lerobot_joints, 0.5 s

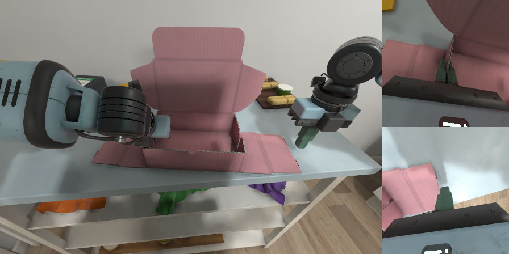R joints 142 53 -99 102 101 -93 51, 524 -291 35, 1 0 -100, -5 -100 0, 0. L joints 143 32 -106 117 -119 73 -91, 572 100 27, 64 -4 -77, -6 -100 0, 2. Torso joints 300. Base. Head 0 40. Camera 231 0 331, 77 0 -64, 0 -100 0
{"right_j1.pos": 141.8, "right_j2.pos": 53.0, "right_j3.pos": -98.8, "right_j4.pos": 101.8, "right_j5.pos": 101.1, "right_j6.pos": -92.8, "right_j7.pos": 51.3, "right_grip.pos": 0, "left_j1.pos": 142.9, "left_j2.pos": 31.6, "left_j3.pos": -105.9, "left_j4.pos": 116.7, "left_j5.pos": -118.7, "left_j6.pos": 73.3, "left_j7.pos": -90.9, "left_grip.pos": 2, "t1.pos": 300.3, "forward.pos": 0.0, "left.pos": 0.0, "turn_left.pos": 0.0, "pan.pos": -0.1, "tilt.pos": 39.7}

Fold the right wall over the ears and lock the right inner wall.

{"right_j1.pos": 139.4, "right_j2.pos": 53.3, "right_j3.pos": -99.2, "right_j4.pos": 103.0, "right_j5.pos": 99.2, "right_j6.pos": -90.6, "right_j7.pos": 52.7, "right_grip.pos": 0, "left_j1.pos": 142.4, "left_j2.pos": 31.5, "left_j3.pos": -106.2, "left_j4.pos": 116.6, "left_j5.pos": -119.3, "left_j6.pos": 73.1, "left_j7.pos": -90.6, "left_grip.pos": 3, "t1.pos": 300.3, "forward.pos": 0.0, "left.pos": 0.0, "turn_left.pos": 0.0, "pan.pos": -0.1, "tilt.pos": 39.6}
